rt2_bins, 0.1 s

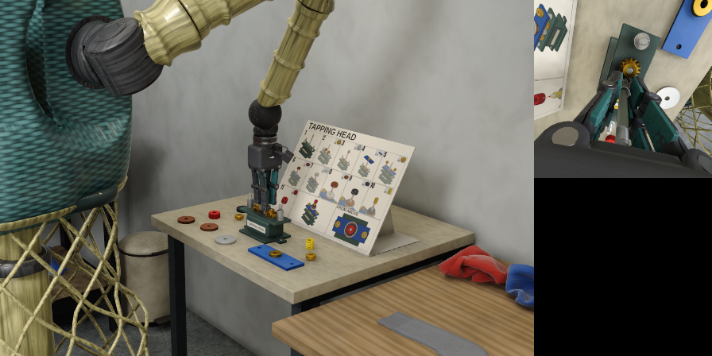R 543 -163 107, 1 0 -100, -99 11 -1, 14. Base. Camera -811 -1478 708, 69 67 -28, 70 -72 1

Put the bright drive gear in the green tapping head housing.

0 128 128 127 128 128 128 255 128 128 128
